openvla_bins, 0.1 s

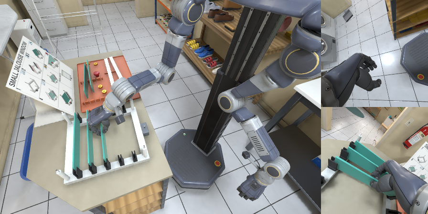R -251 105 691, -7 66 74, -96 15 -23, 1, tips 15 38 124, 24 54 126, 7 54 125, -9 40 59, -20 37 57. L 413 378 789, 30 37 88, 68 -73 7, 38, tips 15 -20 124, 21 -73 125, 4 -74 125, -12 -74 122, -28 -76 110. Base. Camera 1547, 1 -64 -77

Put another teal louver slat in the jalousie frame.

128 128 128 128 128 128 11 128 127 128 128 130 128 128 130 128 128 128 128 128 128 128 128 128 128 128 128 128 102 128 128 128 128 128 128 128 128 128 128 128 128 128 128 128 128 128 128
